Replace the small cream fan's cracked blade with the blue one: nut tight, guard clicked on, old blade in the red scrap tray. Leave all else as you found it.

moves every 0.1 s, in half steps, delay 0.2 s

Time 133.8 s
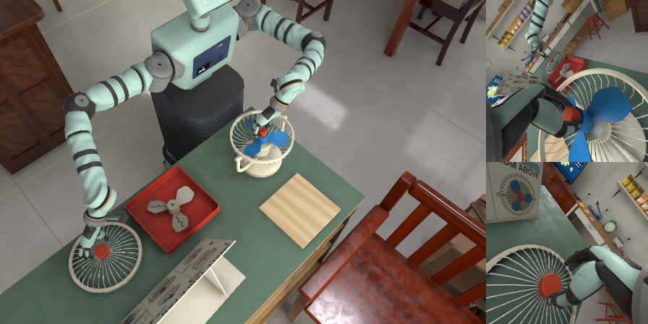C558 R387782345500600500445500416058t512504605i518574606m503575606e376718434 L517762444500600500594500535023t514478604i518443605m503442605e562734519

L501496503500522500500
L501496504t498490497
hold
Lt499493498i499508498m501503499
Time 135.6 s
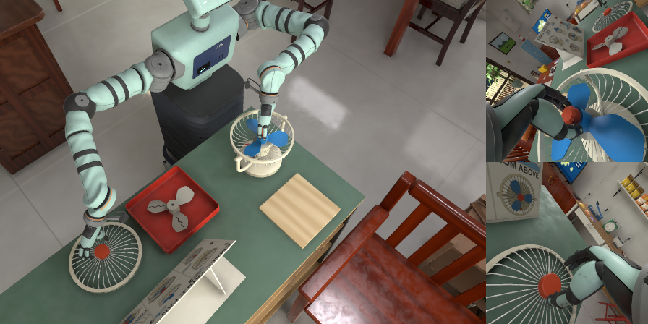C558 R387782345500600500445500416058t512504605i518574606m503575606e376718433 L517762443500600501489499599036t513485605i517436605m503437605e561710523

L499496502499390497500
L501494503499390497500
L502494501501390496500
L501494503501398496500e393496455
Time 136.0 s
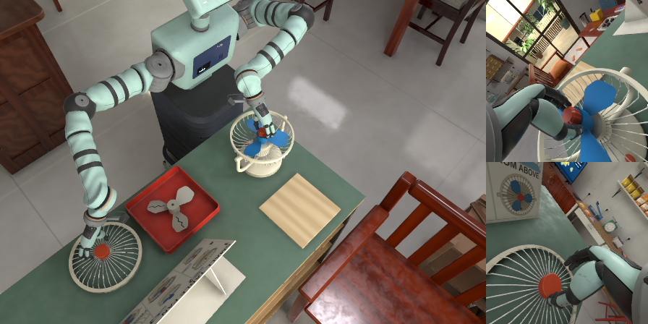C558 R388782345500600500445500416058t512504605i518574606m503575606e376718433 L517762443499600500419499558036t513485605i517436605m503437605e539696514

L499494504499436497500
hold
hold
L501496504
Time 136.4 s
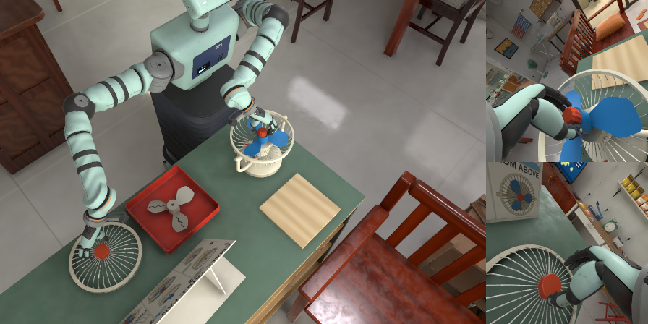C558 R387782345500600500445500416058t512504605i518574606m503575606e376718434 L517761443500600500400500503036t513485605i517436605m503437605e525695508

Lt500497500i500503500m500503500
Lt500495500i500505500m500505500
L499498502500502500500t500495500i500505500
Lt500495500i500506500m500505500
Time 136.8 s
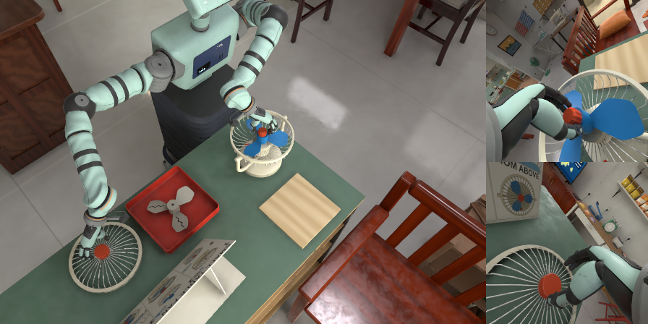C558 R388782345500600500445500416058t512504605i518574606m503575606e376718434 L517761443500600500400500503033t513483605i517438605m503438605e525695508

L501496504500502500500t500501500i500506500m500505500
L501496504500502500500i500504500m501500500
L501498504500508500500t500489498i500506498m501502499
L499498504500540500500t501478494i500511496m500505498
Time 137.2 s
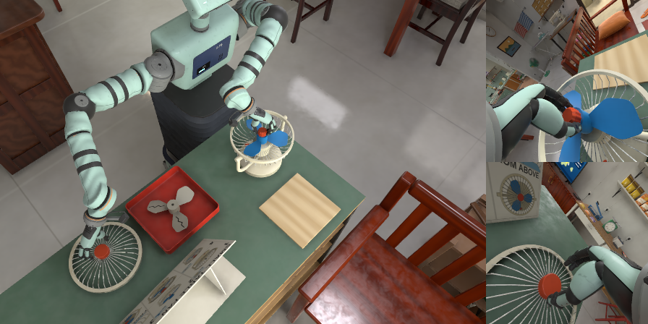C558 R388782345500600500445500416058t512504605i518574606m503575606e376718434 L517761443500600500400500504026t513482605i518443606m503443606e525695508

L499496504500574500500t502471490i499516494m500508497
L500496506499590502500t502473490m500509497e600530530
L500496506499592502500i499518494m501510496
L502496505500592500500
